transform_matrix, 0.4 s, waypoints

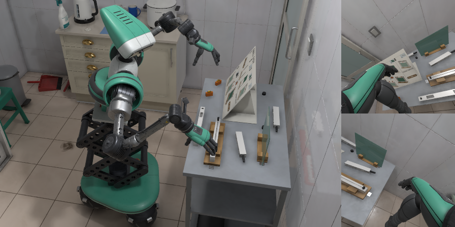R 412 -541 1015, 2 18 -98, 96 -29 -4, 96, tips 15 -12 123, 21 106 124, 4 106 125, -13 107 122, -28 104 102. L 495 -49 1128, 0 0 -100, -100 0 0, 96, tips 15 12 123, 21 -106 124, 4 -106 125, -13 -107 122, -28 -104 102. Base. Camera 232 -1636 2049, 4 79 -61, 100 -6 -1
right matrix: 0.294 0.956 0.018 0.412 0.939 -0.292 0.182 -0.541 0.179 -0.037 -0.983 1.015; gripper: 0.096; thumb: 0.015 -0.012 0.123; index: 0.021 0.106 0.124; middle: 0.004 0.106 0.125; ring: -0.013 0.107 0.122; little: -0.028 0.104 0.102
left matrix: 0.001 -1.000 -0.001 0.495 -1.000 -0.001 0.000 -0.049 0.000 0.001 -1.000 1.128; gripper: 0.096; thumb: 0.015 0.012 0.123; index: 0.021 -0.106 0.124; middle: 0.004 -0.106 0.125; ring: -0.013 -0.107 0.122; little: -0.028 -0.104 0.102
base: 0.000 0.000 0.000

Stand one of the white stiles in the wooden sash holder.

right matrix: 0.329 0.944 -0.005 0.458 0.910 -0.316 0.267 -0.531 0.251 -0.092 -0.964 0.945
